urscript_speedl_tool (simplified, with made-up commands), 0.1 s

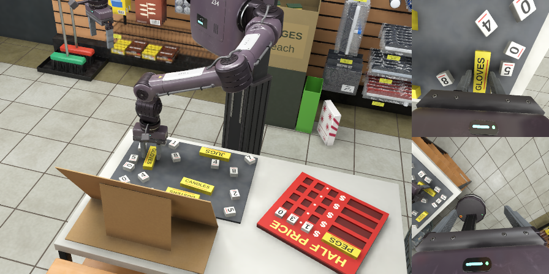R -336 754 1502, 0 100 0, -64 0 77, 110. L -141 1054 1222, 0 100 0, -99 1 14, 41. Base. Camera 1084, 3 62 78, 100 -5 0

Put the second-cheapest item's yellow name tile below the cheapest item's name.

right: speedl(in_tool([0.000, 0.000, 0.000, 0.00, 0.00, 0.00]), a=5)
right: rq_move(0)
left: speedl(in_tool([0.000, 0.000, 0.000, 0.00, 0.00, 0.00]), a=5)
left: rq_move(200)
set_base([0.000, 0.000, 0.00])
